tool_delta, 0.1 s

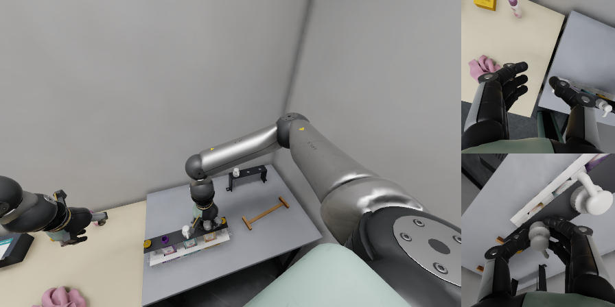R -88 667 329, 0 100 -1, -96 0 29, 29, tips 0 -22 145, 23 17 145, 0 25 147, -23 16 145. L -447 542 257, -16 94 31, 85 -3 53, 35, tips 0 28 144, 23 -25 147, 0 -25 146, -23 -25 146. Base. Camera 1660, 0 66 75, 100 0 0

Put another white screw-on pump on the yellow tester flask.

R501500501500500551486t500501499i500500500m500500499 L500500500500500500501t500500500i500500500m500500500r500500500 B500500500
